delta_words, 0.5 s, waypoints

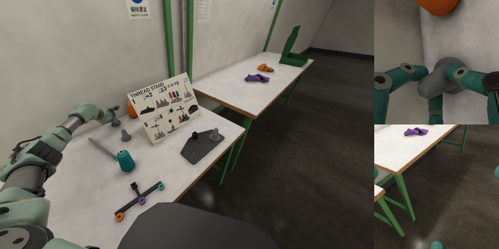R 567 233 217, 27 34 90, 78 47 -42, 142, tips 0 -82 147, 71 41 147, -71 41 147. L -460 534 679, 0 73 68, 87 34 -37, 28, tips 0 21 146, 17 -10 145, -21 -13 147. Base. Head 15 40. Camera 590, 0 65 76, 100 0 0

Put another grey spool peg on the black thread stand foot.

R near 1t500500500 L right 53 up 80 near 61 tipnear 1 cw 15 tipleft 1 close 15t500486494i489506496m516511492 B500500500
